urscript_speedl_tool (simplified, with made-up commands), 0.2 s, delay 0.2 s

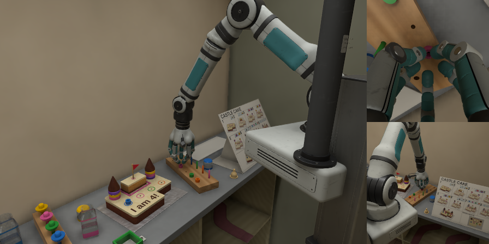R -15 510 1037, -5 100 6, -60 -8 80, 26, tips 0 -17 147, 18 -6 147, 14 19 147, -14 19 147, -18 -6 147. Camera 1441, 0 31 95, 100 1 0

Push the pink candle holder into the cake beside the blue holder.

speedl(in_tool([-0.001, -0.003, 0.040, 0.00, 0.00, 0.00]), a=5)
rq_move(211)
set_thumb([0.000, 0.000, 0.000])
set_index([0.000, 0.000, 0.000])
set_middle([0.000, 0.000, 0.000])
set_ring([0.000, 0.000, 0.000])
set_little([0.000, 0.000, 0.000])
